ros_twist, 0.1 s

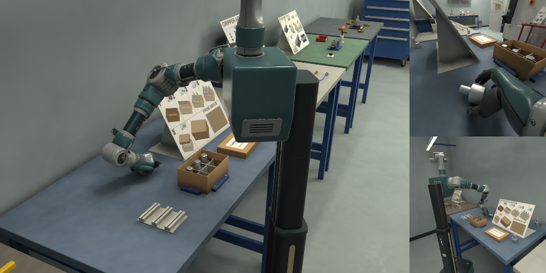R 380 -398 27, 7 -61 -79, -98 -21 7, 64, tips 15 7 125, 24 86 126, 7 86 125, -10 41 66, -22 39 60. Base. Camera 266 1119 878, -8 -90 -43, -100 8 0

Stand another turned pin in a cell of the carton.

twist: {linear: {x: 0.002, y: 0.000, z: 0.007}, angular: {x: 0.67, y: 0.11, z: -0.04}}
gripper: {position: 0.064}
thumb: {thumb_x: 0.000, thumb_y: 0.000, thumb_z: 0.000}
index: {index_x: 0.000, index_y: 0.000, index_z: 0.000}
middle: {middle_x: 0.000, middle_y: 0.000, middle_z: 0.000}
ring: {ring_x: 0.000, ring_y: 0.000, ring_z: 0.000}
little: {little_x: 0.000, little_y: 0.000, little_z: 0.000}
cmd_vel: {linear: {x: 0.000, y: 0.000}, angular: {z: 0.00}}
